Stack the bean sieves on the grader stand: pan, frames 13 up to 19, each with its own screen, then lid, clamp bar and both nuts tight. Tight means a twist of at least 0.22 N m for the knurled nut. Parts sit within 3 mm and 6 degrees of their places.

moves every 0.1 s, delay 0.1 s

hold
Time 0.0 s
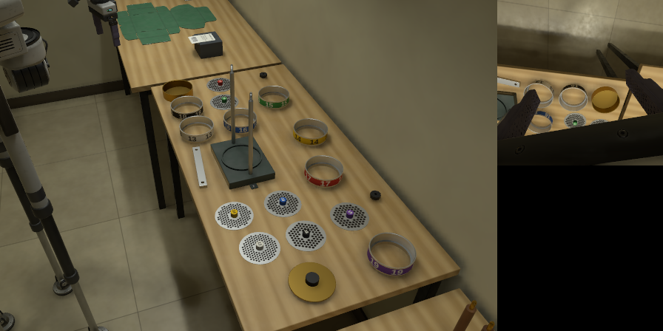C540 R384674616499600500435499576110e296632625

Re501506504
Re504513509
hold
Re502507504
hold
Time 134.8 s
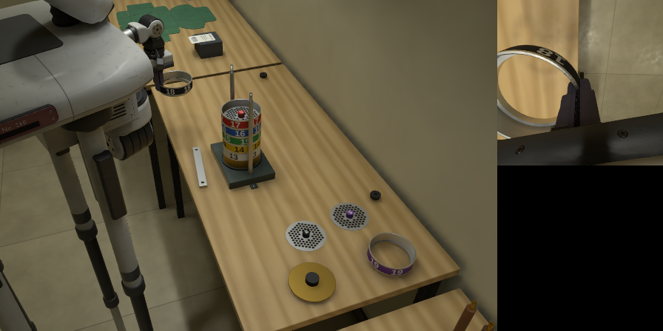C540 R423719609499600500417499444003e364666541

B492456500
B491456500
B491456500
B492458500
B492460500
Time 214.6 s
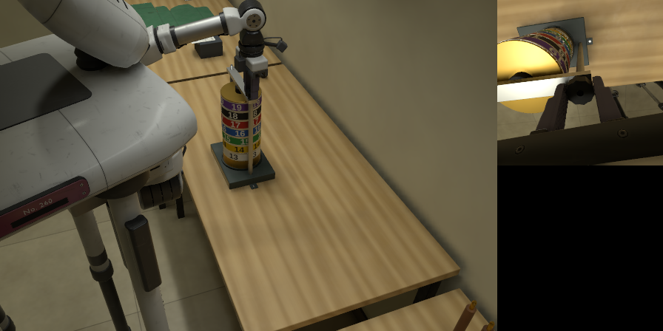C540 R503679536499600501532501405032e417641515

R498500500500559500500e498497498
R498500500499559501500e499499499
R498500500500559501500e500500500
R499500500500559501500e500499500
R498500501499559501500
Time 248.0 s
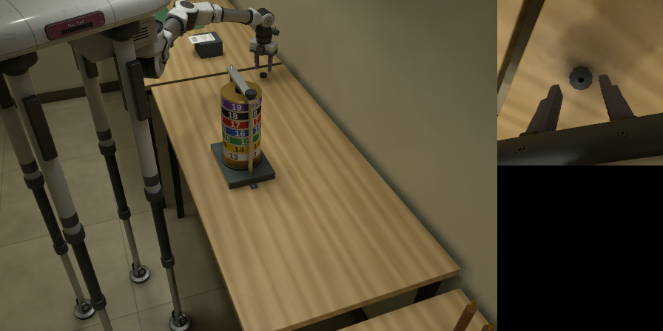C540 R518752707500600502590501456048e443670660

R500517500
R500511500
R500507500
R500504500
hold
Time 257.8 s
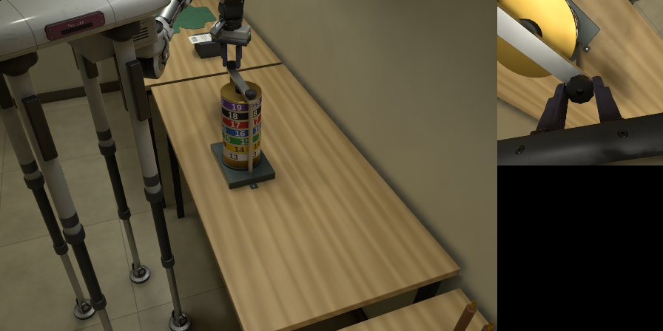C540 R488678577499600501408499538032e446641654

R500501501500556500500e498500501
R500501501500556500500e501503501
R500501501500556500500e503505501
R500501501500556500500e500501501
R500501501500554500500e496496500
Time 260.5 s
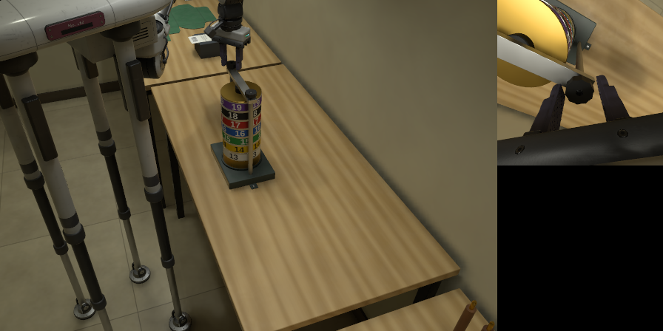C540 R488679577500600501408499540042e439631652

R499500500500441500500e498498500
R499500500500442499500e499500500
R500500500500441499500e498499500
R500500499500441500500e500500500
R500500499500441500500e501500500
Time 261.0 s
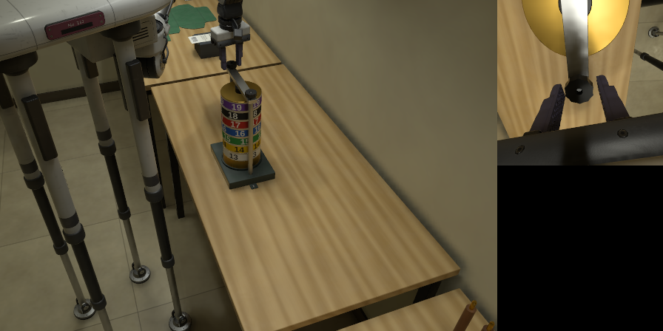C540 R487679577500600501419501441042e439631652

R500500500500441500500e501500500
R500500500500441499500e501502501
R500501500500441499500e499500500
R500500499500441500500e500499499
R500500500500443500500e499498499
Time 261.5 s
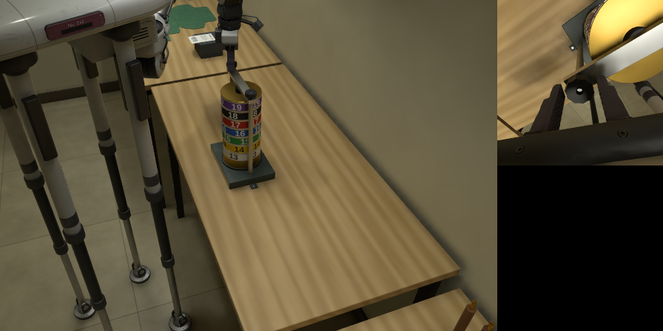C540 R487679577500600501511501401042e439631652

R500500500500451500500e501500500
R500500500500463500460e501501501
R500500500500486500460
R500500500500509500460
R500500500500533500500
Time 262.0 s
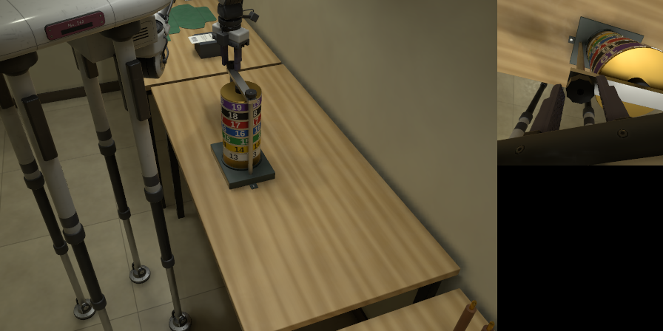C540 R487679577500600501574501432042e439631652

R500500501500549500467
R500501501500558500500e517524505
R500501501500559500500e506509501
R500501501500559500500e499499499
R500501501500559501500e499499500
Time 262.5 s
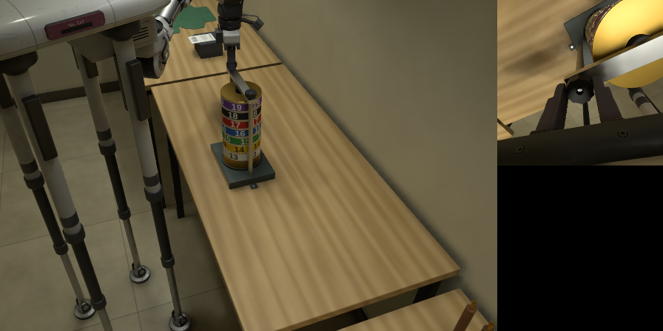C540 R487679577500600501501501400032e446641655

R500501501500559500500e498498499
R500501500500559500500e501501499
R500501500501559500500e503503500
R500501500500559500500e502503500
R500501500501559500500e499498500
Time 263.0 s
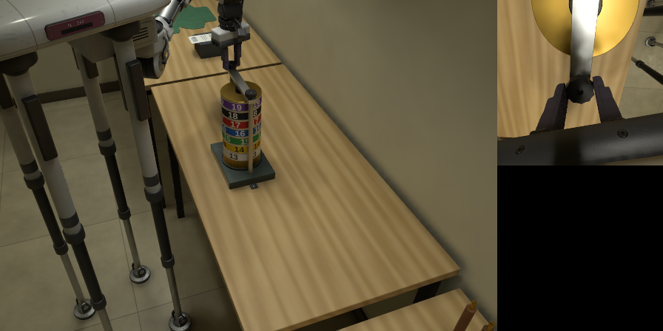C540 R488679577500600501414500449032e446641655

R500501500501559500500e500498499
R500501500500559500500e499497498
R500501500500559500500e500501500
R499501500501559500500e500499500
R499501500501559501500e501500500
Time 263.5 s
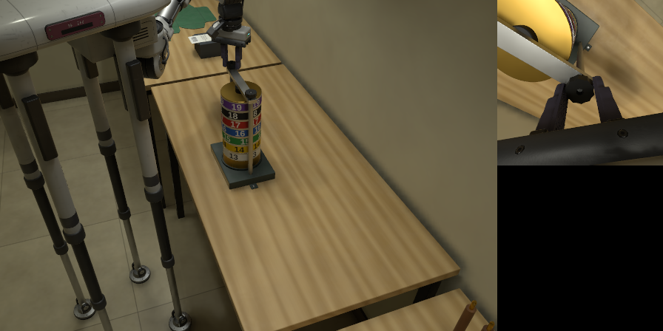C540 R488679577500600501413500549032e446641655

R499501500500559501500e500499500
R499501500500559501500e501501500
R499501500501559500500e500498499
R499501500501558500500e502502500
R499501500501550501500e500498500
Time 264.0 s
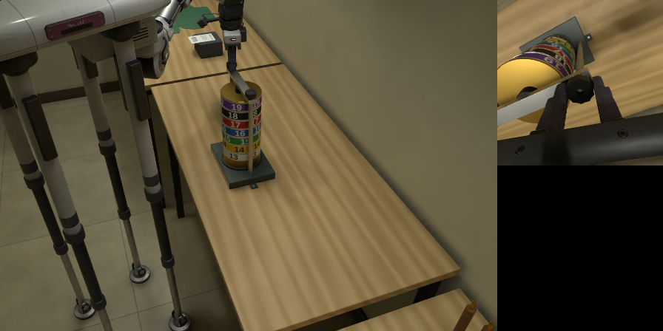C540 R488679577500600501499499600032e446641655

R499501501501538501500e502502501
R499501501501522500500
hold
hold
hold
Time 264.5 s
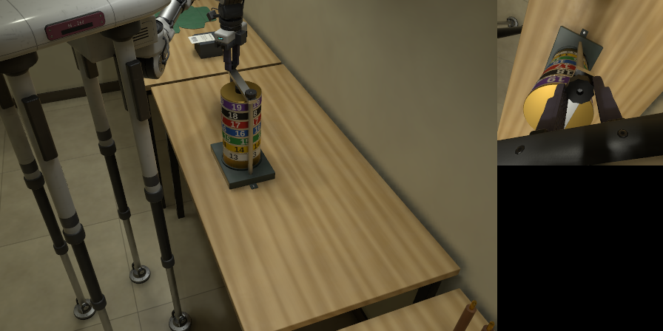C540 R488679577500600500553500585032e447642655

R500500500500500500500
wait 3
R499500501501492500510
R499500501501481500500
R499500501501464500500
R499500501501450500500e476466492
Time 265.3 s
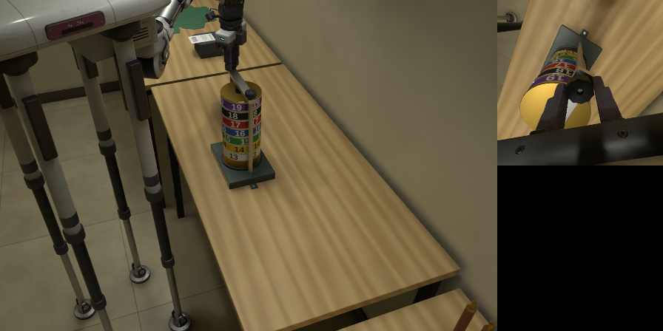C540 R488679577500600501543500590032e446640654

R500500500500443500500e482474493
R500500500500441500500e494492498
R500500500500441500500e499500501
R500500500500441499500e501502501
R500500500500441499500e498499500
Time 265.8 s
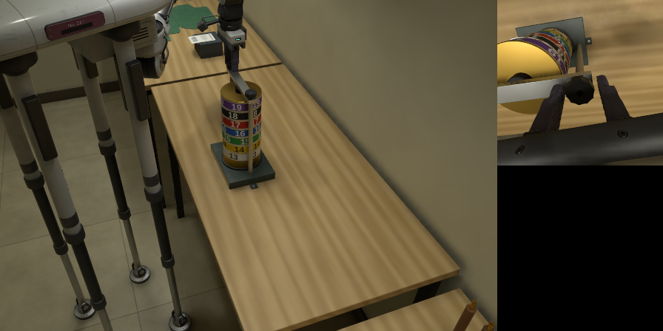C540 R488679577499600501450499586042e440632652

R500500500500441500500e499500501
R500500500499441500500e498499500
R500500500500441500500e499500501
R499500500500441500500e501502501
R500500500500441500500e501501500
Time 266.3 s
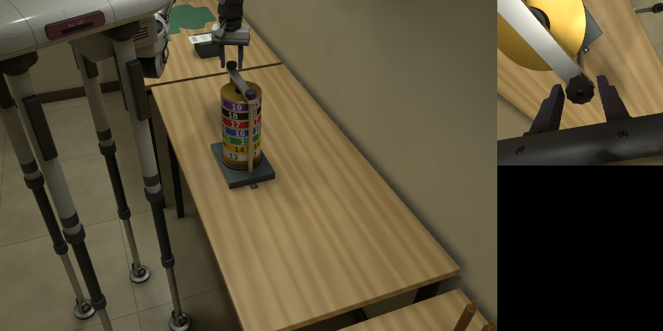C540 R488679577500600501400500500042e439631652

R500500500500442499500e501502501
R500500500500441499500e498498499
R500500499500441499500e499499500
R500500499500441500500e499498499
R500500499500441500500e501500500
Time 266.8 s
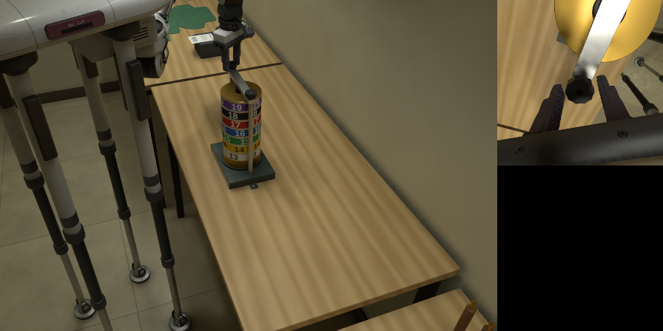C540 R488679577500600501450501413042e439631652

R500500500500441500500e501502501
R500500500500441500500e501501501
R500500500500443500500e501501501
R500500500500451500500e499499500
R500500500500463499460e500501500
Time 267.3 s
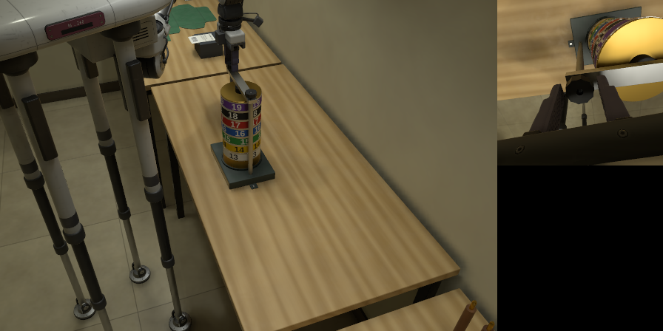C540 R488679577499600501550501413042e439631652

R500500500500486500460
R500500500500509500460
R500501501500533500500e517524506
R500501501500549500490
R500501501500557500490e513519504
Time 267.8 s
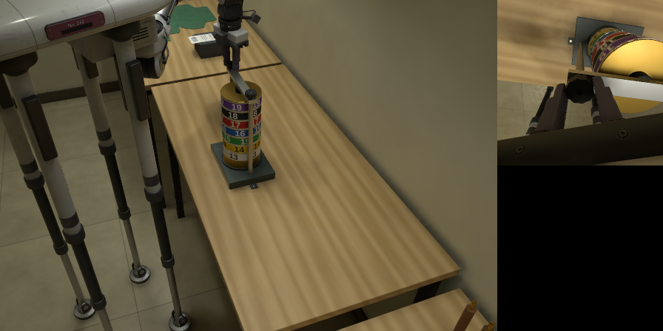C540 R487679577500600501559501419033e443636654

R500501501500559500490e503505500
R500501500500560500500e498499500
R500501500500559500500e498497499
R500501500500559500500e499498499
R500501500500559500500e502503500
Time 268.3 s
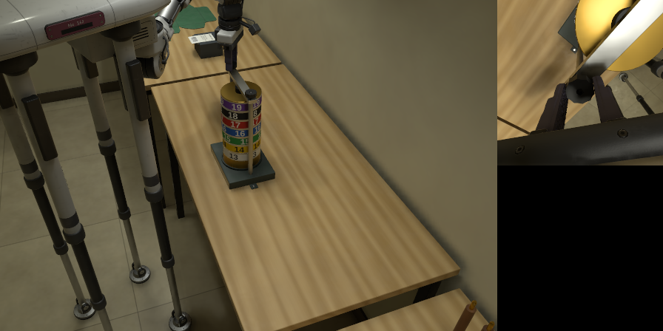C540 R487679577500600501460501408033e446640655

R500501500500559500500e502502499
R500501500500559500500e500501500
R500501500500559500500e500500499
R500501500501559500500e499497499
R500501500501559500500e500497499
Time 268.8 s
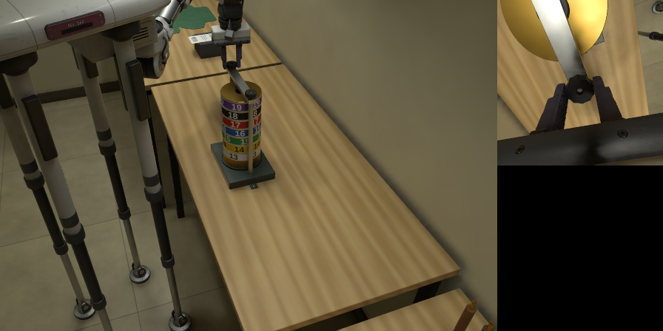C540 R488679577500600501401500488033e446641655

R500501500500559500500e502503500
R500501499500559501500e502501500
R499501500501559500500e501500499
R499501500500560500500e499498499
R499501500501560501500e499496499
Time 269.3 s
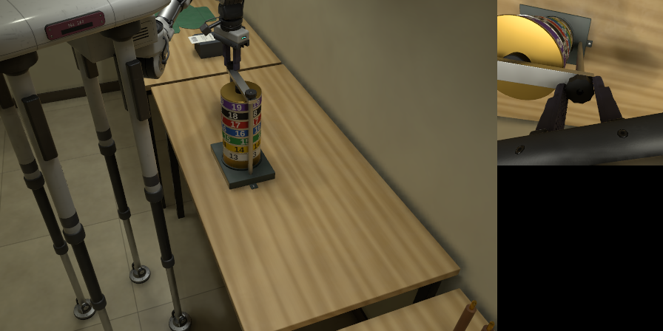C540 R488679577500600501440500580033e446641655

R499501500501559501500e500497499
R499501500501557501500e503502500
R499501500501549501500e501499500
R499501500501538500500e503503500
R499501501501522500500
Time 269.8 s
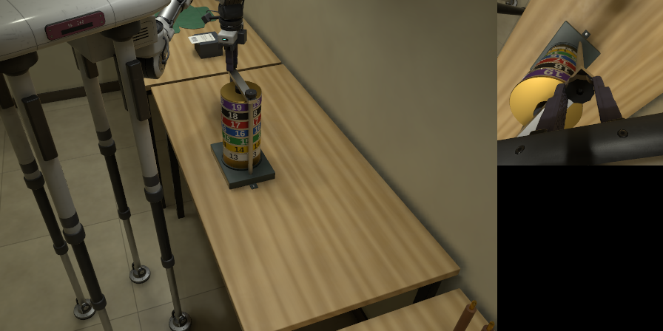C540 R488679577500600500535500594033e446641655

hold
hold
R499501501501500500500
R500500500500500500500
hold
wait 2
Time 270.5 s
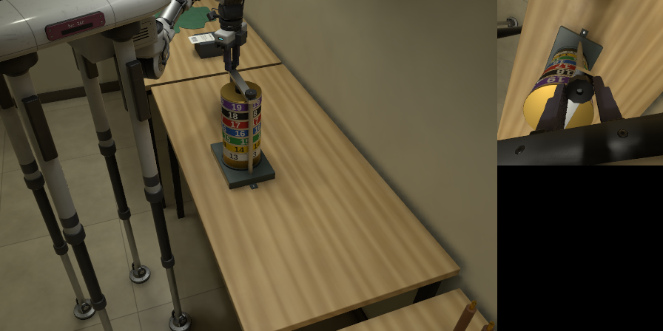C540 R488679577500600500553500585033e448643655

R499500501501492500510
R499500501501482500500
R499500501501465500500
R499500500500450500500e476466492
R499500500500442500500e481473493
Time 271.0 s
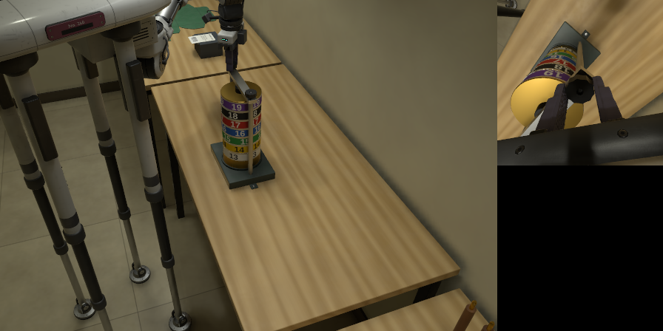C540 R488679577500600501521499598033e445639654

R499500500500440500500e491486495
R499500500500440500500e499499499
R499501500500440500500e499498499
R499501499500441500500e500499500
R500500500500441500500e499498499
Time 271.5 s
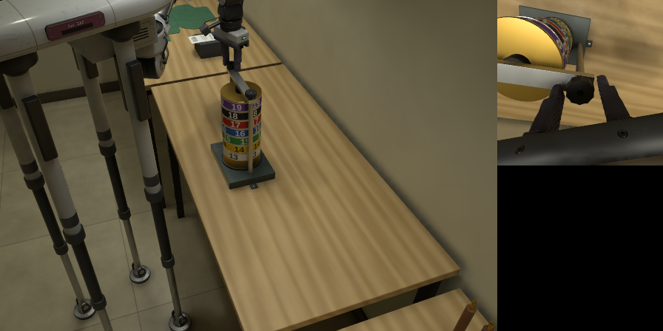C540 R488679577500600501426499567043e439632652

R500500500500441500500e500500500
R500499500500441500500e501502501
R500500500500441499500e500501500
R500500500500441499500e500502501
R500500500500441500500e498498500
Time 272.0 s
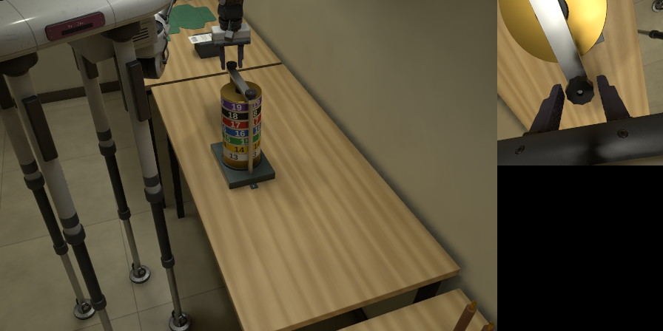C540 R488679577500600501405500469043e439631652

R500500499500441500500e500499501
R500500500500441500500e499499500
R500500500500441499500e499500500
R500500500500441499500e501502501
R500500499500441500500e503504502
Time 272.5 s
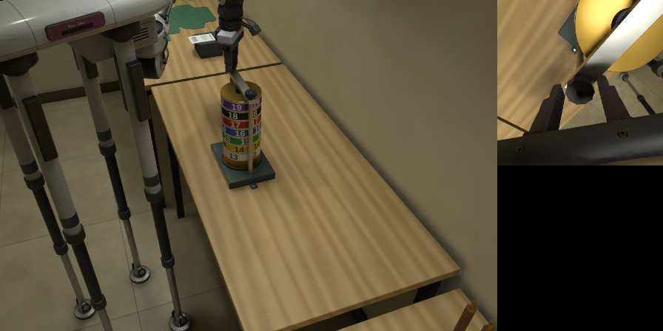C540 R488679577500600501480501402043e439631652

R500500499500441500500e502502501
R500500500500443500500e501502501
R500500500500451500500e500499500
R500500500500463500460e500500501
R500500500500486500460
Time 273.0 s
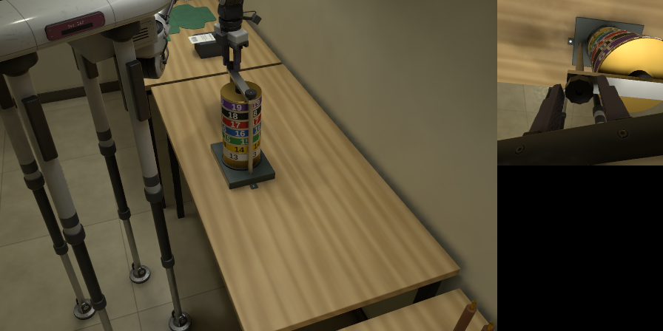C540 R488679577499600501568501427043e440632652

R500500500500509500460e509513504
R500500501500533500500
R500501501500549500464e517524505
R501501501500557500500e512517503
R501501500500559500500e506509502
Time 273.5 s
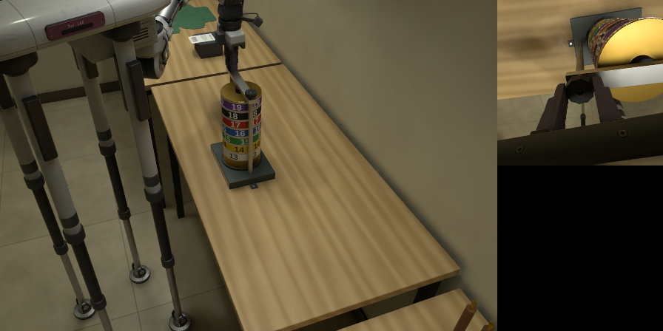C540 R487679577500600501532501405032e445639654

R501501500500560500500e502503500
R501501500500560500500e498498500
R501501500500559500500e499499500
R501501500500559500500e498498500
R501501500500560500500e501500499
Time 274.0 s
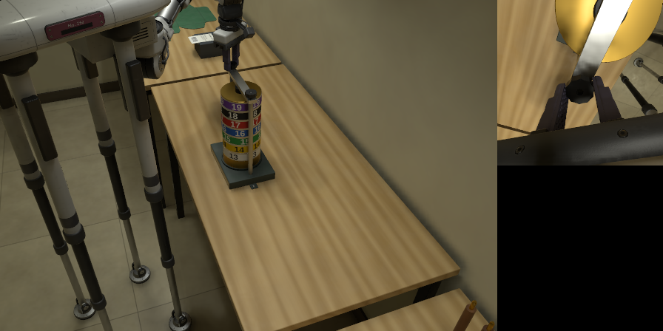C540 R488679577500600501434501425032e446641655

R501501500500560500500e500499499
R501501500500559500500e501500499
R500501500501559500500e501499499
R500501499501559500500e502500499
R500501499501559500500e500497499
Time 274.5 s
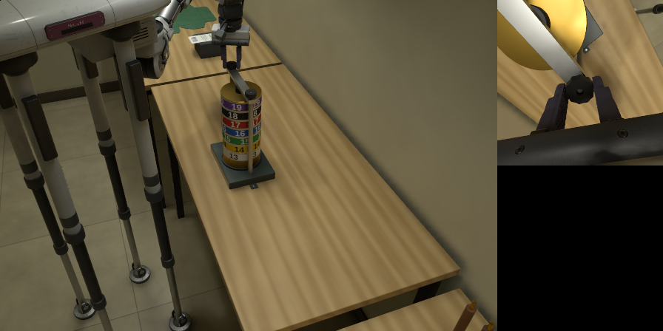C540 R488679577500600501402500520032e446641655

R500501499500559500500e501500499
R500501499501559500500e500497499
R500501500501559500500e501499499
R500501500501559500500e500499500
R500501500501559500500e501500500
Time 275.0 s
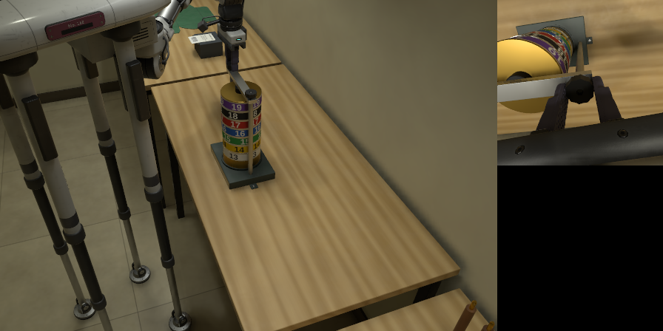C540 R488679577500600501468499595032e446641655

R499501500501558500500e499497499
R499501500501550500500e500498499
R499501500501538500500
R499501500501522500500
hold
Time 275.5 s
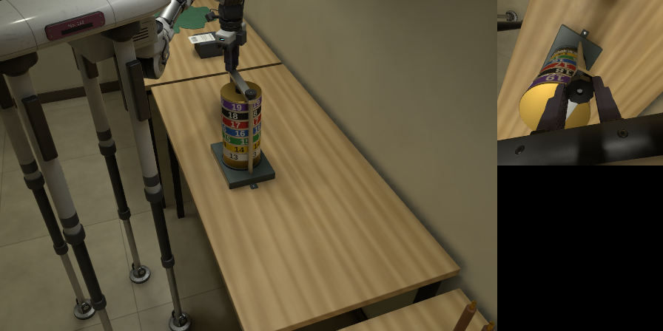C540 R488679577500600500550500587032e447642655

hold
hold
R500500500500500500500
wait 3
R500500500501492500510
R500501501501481500500
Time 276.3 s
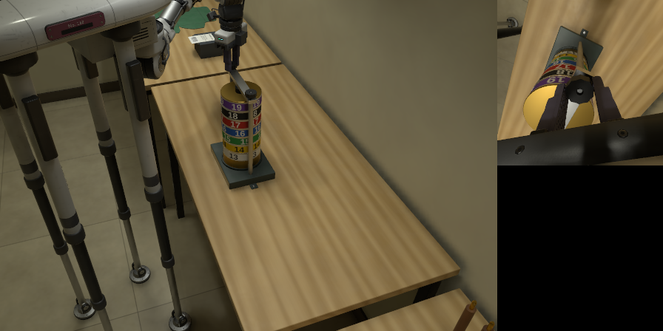C540 R488679577500600500552500585032e448644655

R500501500501465500500
R500500500501451500500e476466494
R500499500500443500500e478470493
R500500500500441500500e490488498
R500500500500441499500e496496499
